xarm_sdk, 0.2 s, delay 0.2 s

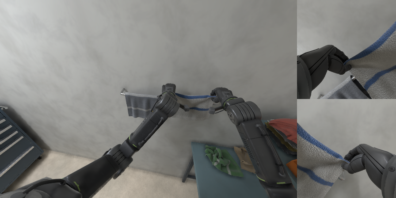R 682 -121 1319, 66 13 -74, 73 15 67, 3, tips 14 35 103, 18 50 105, 3 51 105, -11 46 102, -23 47 92. L 647 87 1319, 67 9 -74, -73 -10 -68, 3, tips 14 -34 103, 17 -49 105, 3 -49 104, -11 -49 101, -24 -46 92. Base. Head 20 34. Camera 139 30 1628, 77 28 -57, 34 -94 0
right.set_servo_cartesian([681.5, -121.4, 1318.8, 138.0, 0.0, 101.3])
right.set_gripper_position(36)
right.move_thumb(14.2, 34.7, 102.5)
right.move_index(17.7, 50.2, 105.1)
right.move_middle(3.0, 51.2, 105.0)
right.move_ring(-10.5, 46.1, 102.3)
right.move_little(-23.2, 47.1, 92.0)
left.set_servo_cartesian([646.7, 87.3, 1318.5, -137.5, 0.3, -82.3])
left.set_gripper_position(28)
left.move_thumb(13.7, -33.8, 103.1)
left.move_index(17.3, -49.1, 105.2)
left.move_middle(3.3, -49.0, 104.1)
left.move_ring(-10.5, -48.7, 101.5)
left.move_little(-23.5, -46.2, 91.6)
base.move(0.0, 0.0, 0.0)
head.move(20.2, 34.5)

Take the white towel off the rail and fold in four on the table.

right.set_servo_cartesian([631.0, -127.6, 1343.7, 127.1, 0.0, 101.5])
right.set_gripper_position(0)
right.move_thumb(14.2, 43.1, 99.7)
right.move_index(17.1, 43.4, 102.7)
right.move_middle(3.3, 48.0, 103.5)
right.move_ring(-10.5, 45.7, 102.1)
right.move_little(-23.1, 47.5, 92.0)
left.set_servo_cartesian([596.7, 81.2, 1343.7, -127.7, 0.2, -82.2])
left.set_gripper_position(0)
left.move_thumb(14.6, -44.2, 99.1)
left.move_index(17.0, -40.8, 102.2)
left.move_middle(3.5, -47.7, 103.7)
left.move_ring(-10.5, -49.0, 101.8)
left.move_little(-23.4, -46.2, 91.6)
base.move(-0.1, 0.0, 0.0)
head.move(20.0, 34.6)
